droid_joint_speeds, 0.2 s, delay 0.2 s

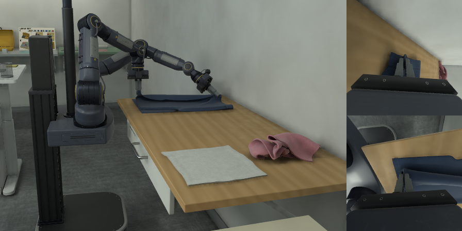R joints -87 51 -51 97 15 70 -58, 321 66 921, 0 -20 -98, 100 1 0, 3. L joints 3 61 29 61 -19 21 30, 745 -10 915, 60 -57 -57, 5 -68 73, 5. Torso joints 437. Base. Camera 80 -1833 1354, 22 93 -28, 98 -22 3

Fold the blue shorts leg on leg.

[0.00, 0.02, 0.01, -0.02, 0.00, 0.02, 0.01, 0.97, 0.00, 0.00, 0.00, 0.00, 0.00, 0.00, 0.00, 0.96, 0.000, 0.000, 0.000, 0.00]
